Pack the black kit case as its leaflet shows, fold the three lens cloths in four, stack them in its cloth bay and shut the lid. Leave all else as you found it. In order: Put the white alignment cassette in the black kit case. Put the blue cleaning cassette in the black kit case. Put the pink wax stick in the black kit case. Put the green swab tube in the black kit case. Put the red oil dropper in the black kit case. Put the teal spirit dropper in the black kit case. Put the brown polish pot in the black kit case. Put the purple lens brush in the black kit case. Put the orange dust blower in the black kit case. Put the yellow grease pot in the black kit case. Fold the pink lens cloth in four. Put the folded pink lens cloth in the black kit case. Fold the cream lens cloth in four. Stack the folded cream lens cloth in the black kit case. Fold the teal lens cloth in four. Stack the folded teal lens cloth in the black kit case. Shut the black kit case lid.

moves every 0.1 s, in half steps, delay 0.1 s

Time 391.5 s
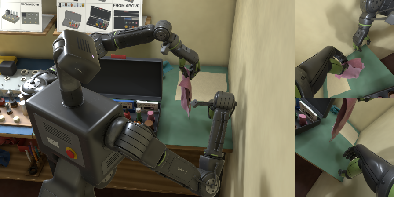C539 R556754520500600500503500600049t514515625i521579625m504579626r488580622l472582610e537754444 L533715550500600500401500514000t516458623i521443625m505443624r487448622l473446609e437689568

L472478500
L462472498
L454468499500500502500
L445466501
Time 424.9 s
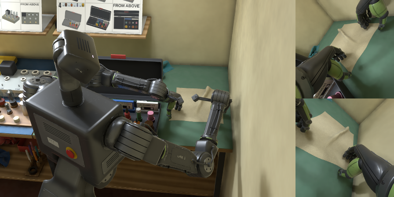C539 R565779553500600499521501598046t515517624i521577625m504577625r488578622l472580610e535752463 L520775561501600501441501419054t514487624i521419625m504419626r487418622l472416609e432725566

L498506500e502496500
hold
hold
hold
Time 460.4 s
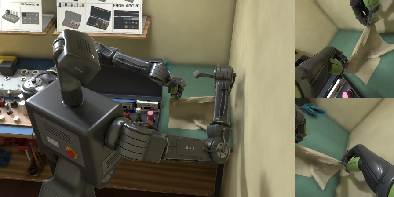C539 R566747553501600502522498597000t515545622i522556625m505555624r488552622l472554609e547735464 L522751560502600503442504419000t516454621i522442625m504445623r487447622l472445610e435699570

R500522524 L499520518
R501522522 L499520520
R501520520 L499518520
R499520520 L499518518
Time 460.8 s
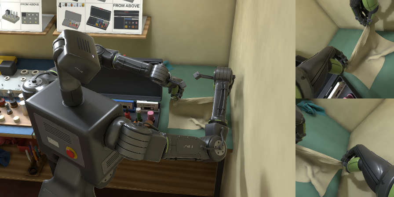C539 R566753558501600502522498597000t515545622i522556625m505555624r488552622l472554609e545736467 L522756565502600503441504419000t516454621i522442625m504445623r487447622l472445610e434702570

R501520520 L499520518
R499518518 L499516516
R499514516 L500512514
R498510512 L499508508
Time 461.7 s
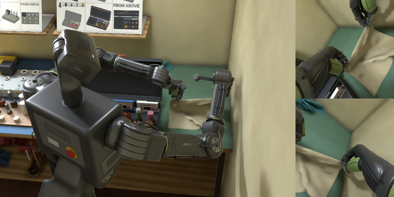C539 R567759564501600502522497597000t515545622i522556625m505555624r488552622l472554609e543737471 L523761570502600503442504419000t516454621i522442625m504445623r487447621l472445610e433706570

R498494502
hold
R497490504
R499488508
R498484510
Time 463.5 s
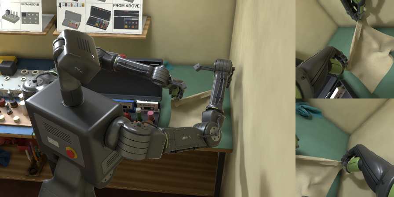C539 R568751570501600502522498597000t515545622i522556625m505555624r488552622l472554609e543731479 L523761570502600503442504419000t516454621i522442625m504445623r487447621l472445610e434705570

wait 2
R500496500
R500498502
R499498504 L498500500
R499498506
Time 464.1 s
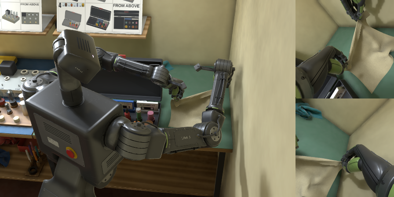C539 R568751571500600503522497597000t515545622i522556625m505555624r488552622l472554609e543731479 L523761570502600503442504419000t516454621i522442625m504445623r487447622l472445610e434705570

R501498508 L498500498
R500500510 L498500498
R500500510 L500502498
R500500510 Le507494497
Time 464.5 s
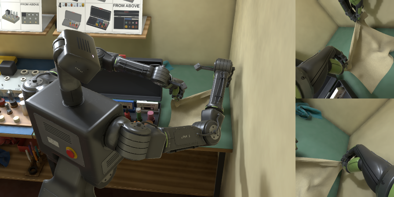C539 R568752573500600503522497598000t515545622i522556625m505555624r488552622l472554609e542730480 L524761570502600503442504419000t516454621i522442625m504445623r487447621l472445610e434706570

R501498508 L498500498
R501498508 L498498500
R501498506 L498500500500500502500
hold
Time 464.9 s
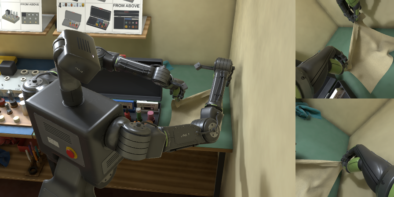C539 R569752575500600503522497597000t515545622i522556625m505555624r488552622l472554609e541729482 L524762570502600503442504419000t516454621i522442625m504445623r487447622l472445610e435705570

hold
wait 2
R498498498
R499500494 L496502501
R498504489 L495504503
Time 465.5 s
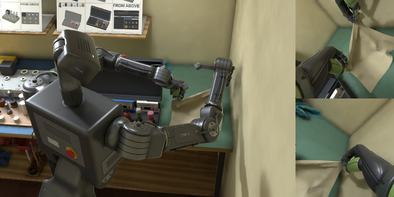C539 R569753575500600503522497598000t515545622i522556625m505555624r488552622l472554609e541729483 L525762570502600503442503419000t516454621i522442625m504445623r487447622l472445610e435705569

R497506483498500500500 L495506503
R497510481 L495508505
R495512479 L495510507500500498500
R495512479 L495510507
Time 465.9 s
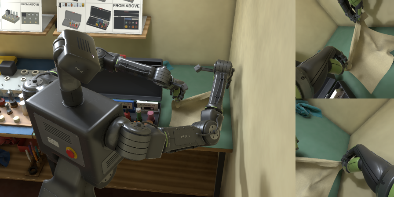C539 R569755572501600502522498598000t515545622i522556625m505555624r488552622l472554609e542731480 L524763570501600503442503419000t516454621i522442625m504445623r487447622l472445610e435705569

R496514477 L495510505
R494514477 L495508505
R494514477 L495508503
R494512475500502498500 L496506499500502500500
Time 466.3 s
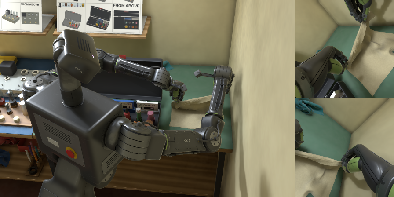C539 R568758568501600502522498598000t515545622i522556625m505555624r488552622l472554609e542735475 L524766572502600503442503419000t516454621i522442625m504445623r487447622l472445610e434707570

R494514473 L495504495
R495516471 L493504491
R493516468 L494504487500502500500
R493516468 L494502485500504500500
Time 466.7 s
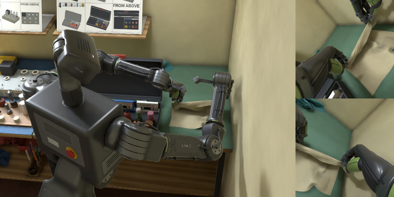C539 R567762562501600502523497597000t515545622i522556625m505555624r488552622l472554609e543739469 L524768571502600503441503419000t516454621i522442625m504445623r487447621l472445610e434708570

R493516468 L494500487
R493514468 L494502489500502500500
R495514471 L496502487
R494514475 L496502485500502500500
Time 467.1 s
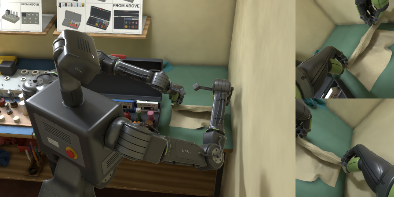C539 R566766555501600502523497597000t515545622i522556625m505555624r488552622l472554609e543743462 L523769569502600503439503421000t516454621i522442625m504445623r487447622l472445610e433709570

R496512477 L496502485
R495510479 L494502487500502498500
R495510481 L496500487500504498500
R495512481 L496500487
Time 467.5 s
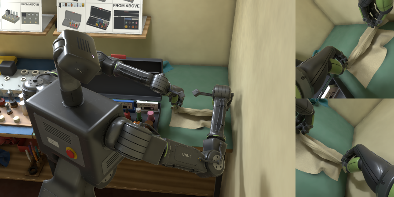C539 R566769550501600502523497597000t515545622i522556625m505555624r488552622l472554609e543745456 L523770566502600503438504421000t516454621i522442625m504445623r487447622l472445610e434710570

R495510481 L496502487500502500500
R495510481 L496502487
R497510483 L496502487500502500500
R496510487 L497504491
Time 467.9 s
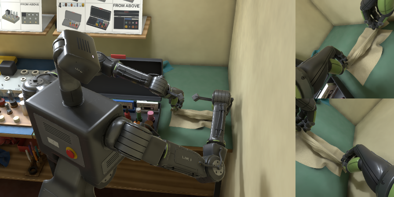C539 R565772546501600502523497597000t515545622i522556625m505555624r488552622l472554609e543747452 L522770563503600503437504422000t516454621i522442625m504445623r487447622l472445610e434710569

R497510491 L497506495
R499508496 L498508500
R498508500 L497510504
R498510502 L497510506
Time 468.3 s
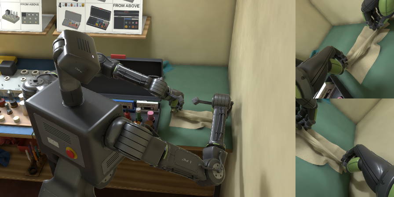C539 R565774544501600502523497597000t515545622i522556625m505555624r488552622l472554609e542748450 L522772562503600503436504423000t516454621i522442625m504445623r487447621l472445610e434711569

R498510502 L497510506
R498508502 L499508504
R498504502 L500506502e502498498
R498502502 L498504502
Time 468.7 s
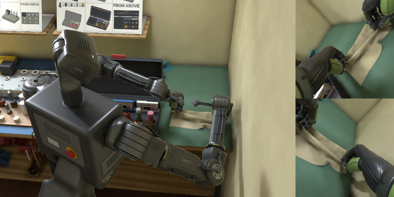C539 R565777545501600502523498597000t515545622i522556625m505555624r488552622l472554609e542749450 L523775563503600503436504423000t516454621i522442625m504445623r487447622l472445610e434713569

R498500502 L498502502
hold
hold
hold
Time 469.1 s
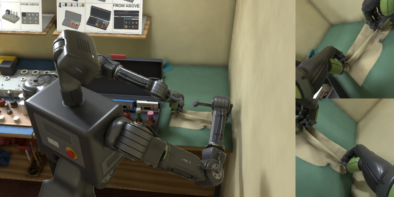C539 R565778545501600502523498597000t515545622i522556625m505555624r488552622l472554609e541749450 L523776563503600503436504423000t516454621i522442625m504445623r487447622l472445610e434712569

R498502498502500498500 L496502499502500498500
R498506498504500499500 L496508499505500497500
R498508498506500499500 L496510499505500495500
R496506497508500499500 L496510497505500495500
R496506497507500497500 L496506499505500497500
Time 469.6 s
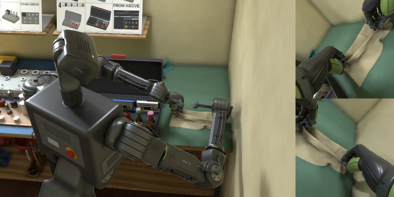C539 R565779545502600505523495597000t515545622i522556625m505555624r488552622l472554609e541750449 L523777563505600505436507423000t516454621i522442625m504445623r487447622l472445610e434714569

L496502499505500497500
R498500500502500498500
hold
hold
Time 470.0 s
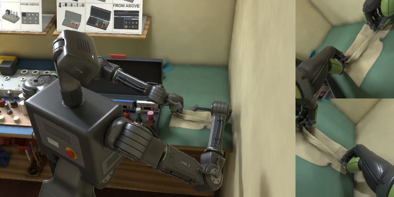C539 R565780545503600509523491597000t515545622i522556625m505555624r488552622l472554609e540751447 L523778563507599508437511423000t516454621i522442625m504445624r487447622l472445610e434715569

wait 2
Rt502511495i498491497r500501500l500501501 L496500499t501491497i499510497r500499500l500499500
Rt501502499i499496499m499500500r499503500l500503501 L496500497t500499500i499505498m501499500r500496500l500497500
Rt500492502i499502500m499504501r500507500l500507500 Lt499509503i499500500m500496502r500493500l500495500
R498500498t500491502i500502500m500503501r500506500l500505500 L497500495t499511503i499500500r500495500l500495500
Rt500488502i500506500m500506501r500507500l500506500 Lt499514503i500497500m500495501r500495500l500494500
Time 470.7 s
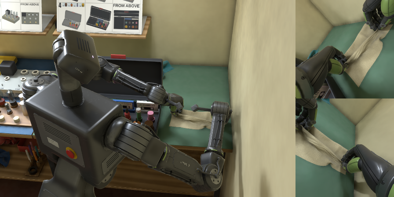C539 R565780545503600509523491597000t515541623i521557625m504557624r488556622l472558609e540751447 L523778563507599508437511423000t516458622i521442625m504443625r487443621l472442610e434715568

R496500497t500494502i500503501m500502501r500502500l500503500 L497498493t499510502i500498500m500498500r500498500l500497500
R496500497t500492501i500504500m500504500r500504500l500504500 L497498493t499511501i500496500m500497500r500496500l500496500
Ri500501500m500501500r500501500 L497500491i500499500m500499500r500498500l500498500
R496502497t500491501i500502500m500503500r500503500l500503500 L497500491t500510501i500497500m500497500r500497500l500497500
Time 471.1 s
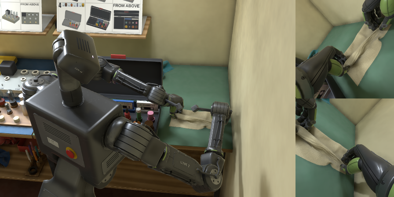C539 R565780545503600509523490597012t515534624i521561625m504561625r488561622l472563609e540751446 L522778562507599508437511423014t515468624i521439625m504439625r487438621l472437610e434715568

L497500491
R497502495t500491501i500503500m500503500r500503500l500503500 L495500491t501508501i500497500m500497500r500497500l501497500
Ri500501500m500501500l500501500 L495502491t501507500m500498500
R497502495t500490501i500503500m500502500r500503500l500502500 L495502491t501507500i500498500m500498500r500498500l500498500
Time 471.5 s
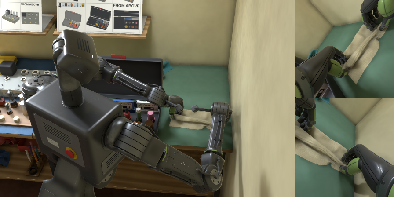C539 R565780545503600509523490597018t515530624i521563625m504564625r488564622l472566609e540751446 L522778561507599508437511423022t514473624i521436625m504436625r487436621l472434610e434715568

R497502495i500502500m500502500 L498502489t502507500i500497500m500498500r500498500l500498500
R497502493t500491500i500503500m500503500r500502500l500503500 L498500489t502506501m500498500r500498500l500498500
L496500489t502506501i500497500m500497500r500497500l500497500
R497502495t500492500i500502500m500502500r500502500l500503500 L496502489m500498500r500498500
